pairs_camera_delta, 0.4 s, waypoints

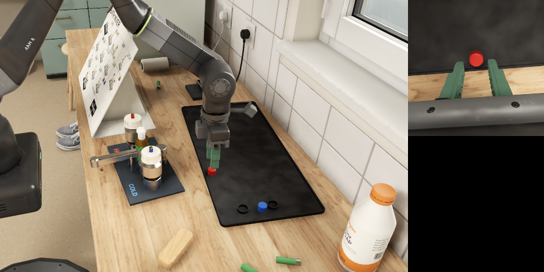R 22 60 1015, -4 83 56, 22 56 -80, 32. Base. Camera 670, 4 -83 -56

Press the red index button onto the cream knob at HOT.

position x=-1 y=+26 z=+17 rotation rx=+0.1 ry=+0.3 rz=+0.2 | base forward=+0 left=+0 turn_left=+0.0
